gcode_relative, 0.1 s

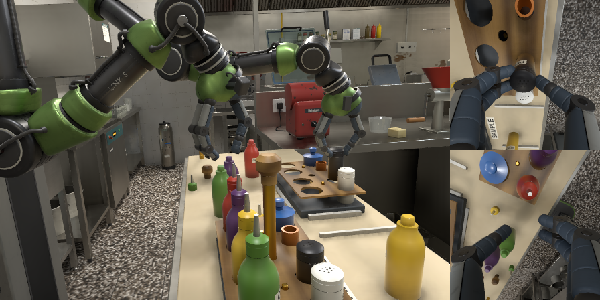R 418 -219 1106, 0 0 -100, -88 -48 0, 38, tips 0 -28 145, 12 27 147, -12 26 146. L 711 -66 1045, -3 4 -100, 99 -11 -4, 25, tips 0 20 143, 12 -22 146, -12 -22 146. Base. Camera 367 -790 1238, 9 97 -23, 99 -11 -5

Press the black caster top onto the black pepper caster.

T2 G91 G1 X0.1 Y-0.1 Z-6.5 A0.3 B0.1 C0.0 S9.6
